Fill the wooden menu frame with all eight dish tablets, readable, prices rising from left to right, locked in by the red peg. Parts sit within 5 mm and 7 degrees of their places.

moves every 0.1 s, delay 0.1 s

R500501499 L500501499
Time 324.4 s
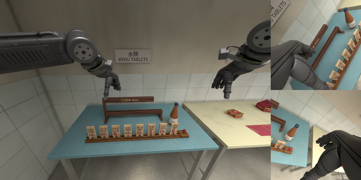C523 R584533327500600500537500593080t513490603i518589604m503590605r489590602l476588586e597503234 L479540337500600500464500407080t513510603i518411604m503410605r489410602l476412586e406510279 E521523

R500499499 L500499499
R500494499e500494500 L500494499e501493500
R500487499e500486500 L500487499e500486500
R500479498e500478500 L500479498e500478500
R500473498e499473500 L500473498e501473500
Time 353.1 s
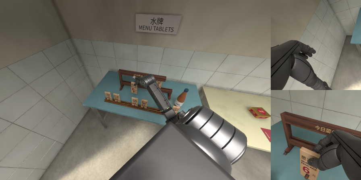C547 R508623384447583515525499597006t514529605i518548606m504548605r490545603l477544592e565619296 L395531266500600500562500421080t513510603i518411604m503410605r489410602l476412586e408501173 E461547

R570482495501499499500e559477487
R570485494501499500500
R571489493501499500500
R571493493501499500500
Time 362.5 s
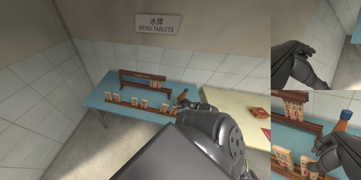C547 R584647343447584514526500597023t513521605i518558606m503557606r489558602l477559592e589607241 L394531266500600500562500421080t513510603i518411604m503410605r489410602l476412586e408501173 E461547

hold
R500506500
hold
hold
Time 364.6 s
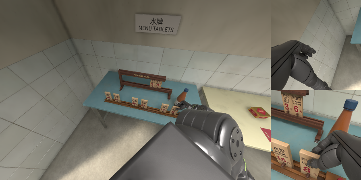C547 R584651343448584514526500596007t513527605i518547607m503548605r489546603l477545592e588608242 L394531266500600500562500421080t513510603i518411604m503410605r489410602l476412586e408501173 E461547

Rt501515495m500498499r501498499
R500493500r501497499
R500478499t501513496
R500464501r500497499
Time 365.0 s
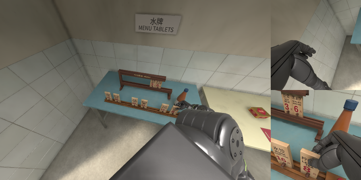C547 R584647343448584514526500597006t513529605i518548605m503548605r489546603l477544592e589608242 L394531266500600500562500421080t513510603i518411604m503410605r489410602l476412586e408501173 E461547

R499456503r501496498
R497453511
R495451521501499501500
R492452534502498500500
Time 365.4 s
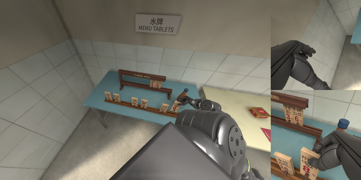C547 R583632347448584514526500597006t514529605i518549606m503548605r490545602l477544592e594604244 L394531266500600500562500421080t513510603i518411604m503410605r489410602l476412586e408501173 E461547

R490456546503498500500t499512496i500492497r500499499
R490466557503498500500
R491478565503498500500
R494491570503497500500
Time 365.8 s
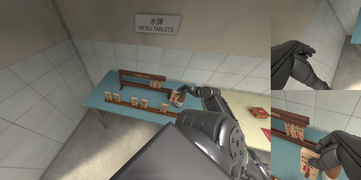C547 R580622363447584515524498597006t514529605i518548605m503548605r490546602l477544592e599602260 L394531266500600500562500421080t513510603i518411604m503410605r489410602l476412586e408501173 E461547

R497503572504497500500
R499512570
R501518566503498499500
R503519559503499499500
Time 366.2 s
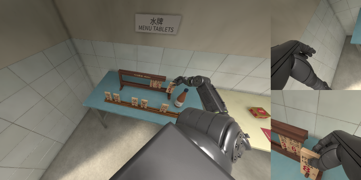C547 R579624385446583515520495598006t514529605i518548605m503548605r489546602l477544592e599600281 L394531266500600500562500421080t513510603i518411604m503410605r489410602l476412586e408501173 E461547

R504517549
R504512535
R502507520
R501504508
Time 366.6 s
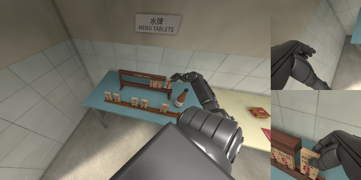C547 R580628398446583516519493598006t514529605i518548605m503548605r489546602l477544592e596598294 L394531266500600500562500421080t513510603i518411604m503410605r489410602l476412586e408501173 E461547

hold
hold
hold
hold
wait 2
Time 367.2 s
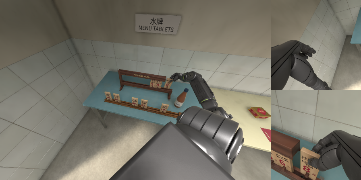C547 R580628399447583517520493598006t514529605i518548605m503548605r489546602l477544592e596598294 L394531266500600500562500421080t513510603i518411604m503410605r489410602l476412586e408501173 E461547

R500500498
hold
hold
Rt498512496i499493498m500497499
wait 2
R499502499499500499500
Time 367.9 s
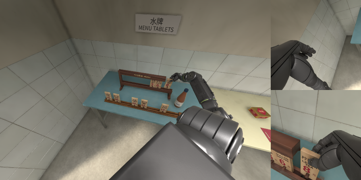C547 R580628399447583517520493598006t513529605i518548606m503548605r489546602l477544592e596598294 L394531266500600500562500421080t513510603i518411604m503410605r489410602l476412586e408501173 E461547

R497503499497499498500
R496504500495498497500
R496504500495498497500
R497504500
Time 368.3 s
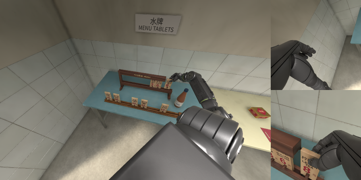C547 R580629399448585513519496598006t513529605i518548606m503548605r489546602l477544592e596597296 L394531266500600500562500421080t513510603i518411604m503410605r489410602l476412586e408501173 E461547

R498505499
R498506499
R499506499
R499507500
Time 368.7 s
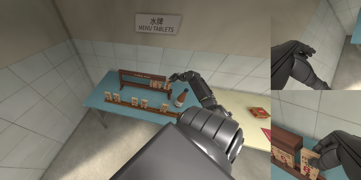C547 R579631399449586511518497598006t513529604i518548606m503548605r489546602l477544592e596597296 L394531266500600500562500421080t513510603i518411604m503410605r489410602l476412586e408501173 E461547

R499509500
R500500499
hold
hold
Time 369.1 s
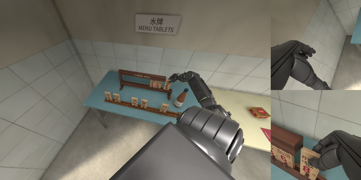C547 R579631399449586511518497598006t513529604i518548606m503548605r489546602l477544592e596597297 L394531266500600500562500421080t513510603i518411604m503410605r489410602l476412586e408501173 E461547

hold
hold
hold
R500499499501500500500
R501497499502500499500
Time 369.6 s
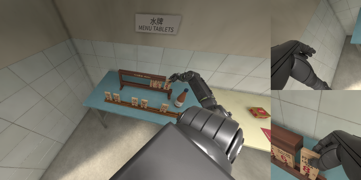C547 R579631399449586511518498598006t513529604i518548606m503548605r489546602l477544592e596597296 L394531266500600500562500421080t513510603i518411604m503410605r489410602l476412586e408501173 E461547

R500496499503500499500
R500498499
R499501499
R499505499
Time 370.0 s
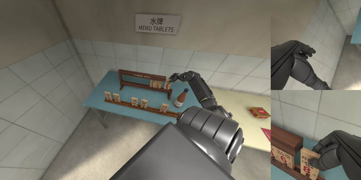C547 R579630399450586513518495598006t513529604i518548606m503548605r489546602l477544592e596597295 L394531266500600500562500421080t513510603i518411604m503410605r489410602l476412586e408501173 E461547

R499507500
R499508500
R499507500
R498507500
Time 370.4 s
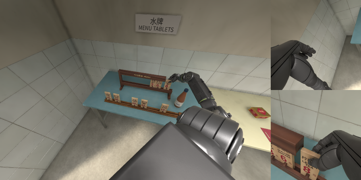C547 R579632399450586513518495598006t513529604i518548606m503548605r489546602l477544592e595598295 L394531266500600500562500421080t513510603i518411604m503410605r489410602l476412586e408501173 E461547

R496505500
R495503501t498511496m501496498
R494501501
R493500501
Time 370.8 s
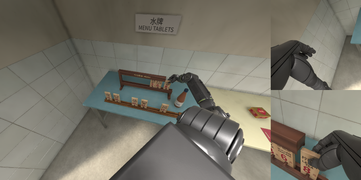C547 R577634399450586513518495598006t513529604i518548606m503548605r489546602l477544592e594599296 L394531266500600500562500421080t513510603i518411604m503410605r489410602l476412586e408501173 E461547

R492500501
R494501501
hold
hold
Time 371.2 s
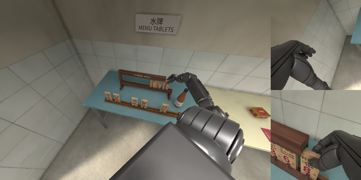C547 R575634400450586513518495598006t513529604i518548606m504547605r489546602l477544592e594599296 L394531266500600500562500421080t513510603i518411604m503410605r489410602l476412586e408501173 E461547

hold
Rm500497498l500502500
Ri499495498
Rl500502500
Rl500502500
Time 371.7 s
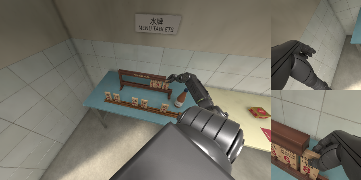C547 R575634400450586513518495598006t513529604i517549606m504548604r489546602l477546592e594599296 L394531266500600500562500421080t513510603i518411604m503410605r489410602l476412586e408501173 E461547

Rl500502500
Ri500494498l500502500
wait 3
R498500500t499506498i500497499m500498499r500499500l500501500
R497500500t500499500i499500500m500499500r500499500l500499500
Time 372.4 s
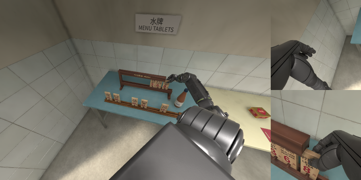C547 R575634400450586513518495598006t513529604i518549606m504548604r489546602l477549592e594599296 L394531266500600500562500421080t513510603i518411604m503410605r489410602l476412586e408501173 E461547

R496500500i500501500m500501500r500501500l500501500
Rt500499500i500502500m500502500r500502500l500502500
R500501499t500499500i500503500m500503500r500503500l500503500
R503502498500501500500t500497500i500503500m500503500r500504500l500504500
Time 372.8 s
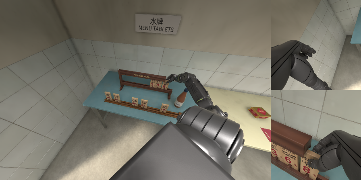C547 R574634400450586513518495598011t513527605i517551606m504550604r489548602l477551592e594599297 L394531266500600500562500421080t513510603i518411604m503410605r489410602l476412586e408501173 E461547

R511507495498505497500t500494500i500507500m500506501r500509500l500507500
R518512493496510494500m500506501l500507500
R522515491494514491500l500506500
R522515491494517490500i500501500r500503500
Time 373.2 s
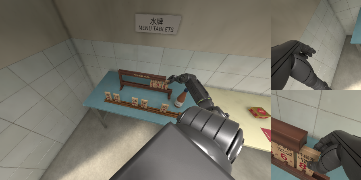C547 R579637398456588514525497597022t513522605i517557606m504556605r489556602l477558592e595599295 L394531266500600500562500421080t513510603i518411604m503410605r489410602l476412586e408501173 E461547

R518513492493518489500
R513511492493519489500m500501500
R507512492493519489500
R502516491494518489500
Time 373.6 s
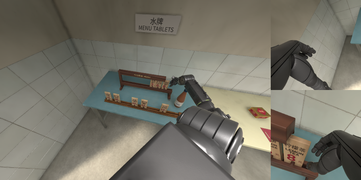C547 R584641396469594515544501590023t513521604i517557606m504557605r489558602l477559592e594600293 L394531266500600500562500421080t513510603i518411604m503410605r489410602l476412586e408501173 E461547

R496521491496513492500
R490523491
R482519495501501501500
R475513500504497507500
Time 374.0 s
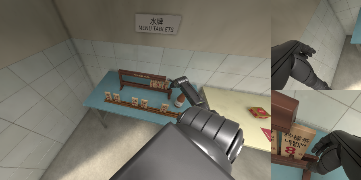C547 R582647394477596515554500584023t513521605i517557606m504557605r489558602l477559592e591604292 L394531266500600500562500421080t513510603i518411604m503410605r489410602l476412586e408501173 E461547

R470508505507494512500
R468506507509492516500
R468505507509491517500
R471504507509491516500
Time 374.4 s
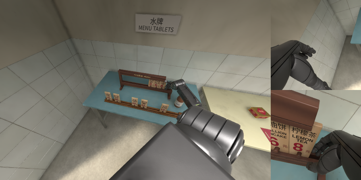C547 R570649396460589520546501589023t513521605i517557606m504557605r489558602l477559592e588607292 L394531266500600500562500421080t513510603i518411604m503410605r489410602l476412586e408501173 E461547

R480502505507494512500
hold
hold
hold
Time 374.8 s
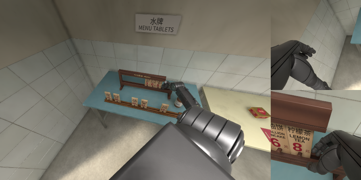C547 R566650397452585523543500590023t513521605i517557606m504557605r489558602l477559592e587608292 L394531266500600500562500421080t513510603i518411604m503410605r489410602l476412586e408501173 E461547

R500500499500500500500
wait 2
R504493486e511496488
R506485472500499500500
R499476459500496500500
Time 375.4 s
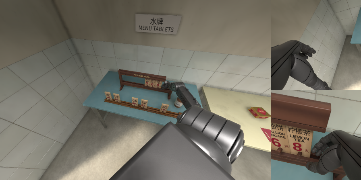C547 R567647392452585522542500591023t513521605i517557606m504557605r489558602l477559592e590607288 L394531266500600500562500421080t513510603i518411604m503410605r489410602l476412586e408501173 E461547

R486472453500493501500
R467475459500491501500
R450481469500491501500
R437489482500493501500
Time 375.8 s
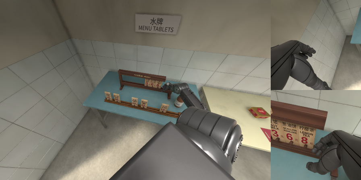C547 R557639381450585519535500594023t513521605i517557606m504557605r489558602l477559592e593607279 L394531266500600500562500421080t513510603i518411604m503410605r489410602l476412586e408501173 E461547

R429495491500495501500
R426498497500496501500
R425499499
R425499500500497501500
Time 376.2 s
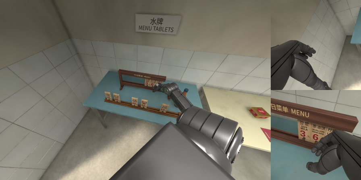C547 R536638379449584517531500595023t513521605i517557606m504557605r489558602l477559592e584614282 L394531266500600500562500421080t513510603i518411604m503410605r489410602l476412586e408501173 E461547

R425499500
R425499500500497500500
R425499500500497500500
R425498500
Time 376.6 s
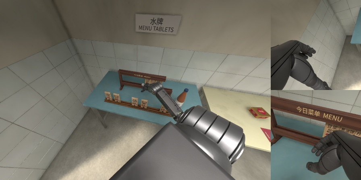C547 R512638380448584515529500596023t513521605i517557606m504557605r489558602l477559592e570620290 L394531266500600500562500421080t513510603i518411604m503410605r489410602l476412586e408501173 E461547

R425499500500497501500
R425499500e447506519
R425499500e445503518
R426498500e443500516
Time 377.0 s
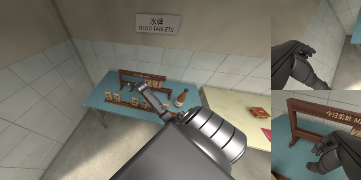C547 R485638380448584514526501596023t513521605i517557606m504557605r489558602l477559592e553622296 L394531266500600500562500421080t513510603i518411604m503410605r489410602l476412586e408501173 E461547

R426498500e441498514
R425498500e442493514
R426499499e448487519
R428501499e455482523
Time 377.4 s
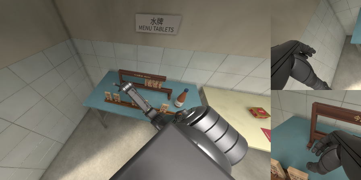C547 R461637381448584514526501597023t513521605i517557606m504557605r489558602l477559592e535621301 L395531266500600500562500421080t513510603i518411604m503410605r489410602l476412586e408501173 E461547

R434505499e464478527
R449517500e473481523
R464529500e482485517
R481537500e492490511
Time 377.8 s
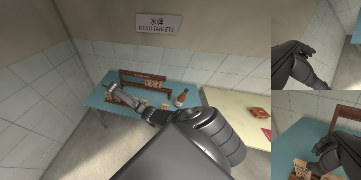C547 R445642381448584514526500597023t513521605i517557606m504557605r489558602l477559592e525614308 L395531266500600500562500421080t513510603i518411604m503410605r489410602l476412586e408501173 E461547

R493537500e496495505
R500527500e500498502
hold
R501506500
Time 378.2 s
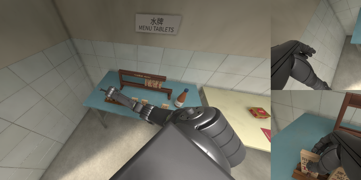C547 R443650381447584514526500597023t513521605i517557606m504557605r489558602l477559592e524613309 L395531266500600500562500421080t513510603i518411604m503410605r489410602l476412586e408501173 E461547

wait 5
R501500500
hold
hold
Rt500505500i500493500m500495500r500495500l500495500
hold
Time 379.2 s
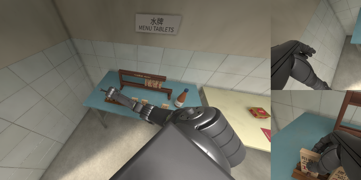C547 R443651381447584514526500597022t513522605i517556606m504557605r489557602l477558592e524613309 L395531266500600500562500421080t513510603i518411604m503410605r489410602l476412586e408501173 E461547

Rt500505500i500493500m500495500r500494500l500495500
Rt500505500i500493500m500494500r500494500l500494500
Rt500504500i500493500m500494500r500494500l500494500
Rt500504500i500492499m500494500r500494500l500494500
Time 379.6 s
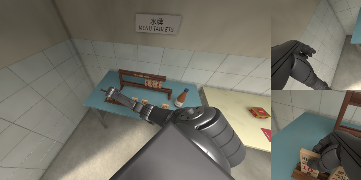C547 R443651381447584514526500597009t513527605i517548607m504549606r489549603l477551592e524613309 L395531266500600500562500421080t513510603i518411604m503410605r489410602l476412586e408501173 E461547

Rt499500500i500498499m500494500r500494500l500494500
R501501500t500504499i500495498m500499499r500493500l500493500
Rt501509497i500494498m500499499r500498499l500494499
Rt501515495i500492497m500499498r500498499
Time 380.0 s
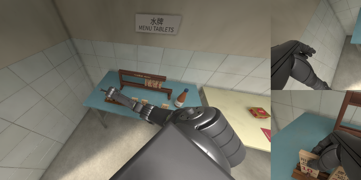C547 R443651381447584514526500597008t513525605i518545606m504546606r489545603l476544592e524613310 L395531266500600500562500421080t513510603i518411604m503410605r489410602l476412586e408501173 E461547

Rt501517494i499492497m500497498r501497499
Rt501515495r501498499
R501492499r501497499
R501477499i499491497
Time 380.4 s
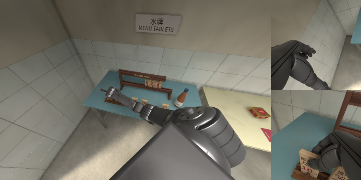C547 R444651381447584514526500597006t513527605i518546606m504546605r489546603l477541591e524613310 L395531266500600500562500421080t513510603i518411604m503410605r489410602l476412586e408501173 E461547

R504463504
R510455511
R520455521
R532458531501500500500
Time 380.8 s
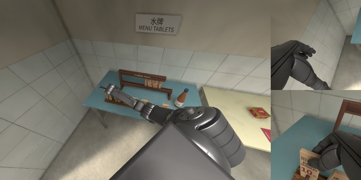C547 R445640383447584514526500597006t514528604i517546606m504546605r489545603l477541591e526612313 L395531266500600500562500421080t513510603i518411604m503410605r489410602l476412586e408501173 E461547

R544461533501499500500e530487522
R554464528e541489519
R562468518501498500500t499513496i500489496m500498499
R566472506
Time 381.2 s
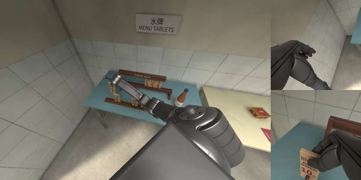C547 R459627392447584514525500597006t514528604i517546606m504546605r489545603l477541591e537608318 L395531266500600500562500421080t513510603i518411604m503410605r489410602l476412586e408501173 E461547

R569475498
R570477493501499500500
R571480490501499499500
R572483490i498491497e567488489
